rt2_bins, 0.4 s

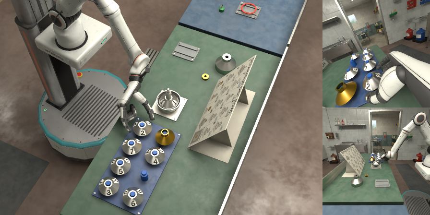R 654 -219 46, 73 -33 -59, -41 -91 1, 67, tips 21 6 177, 21 127 178, 9 62 105, -14 57 94, -30 55 84. Base. Camera 1323 -981 1671, -32 45 -83, 83 55 -2

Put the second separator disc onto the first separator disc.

0 136 123 122 128 129 128 129 128 128 128 128 128 128 128 128 128 128 128 128 128 128 128 128 128 128
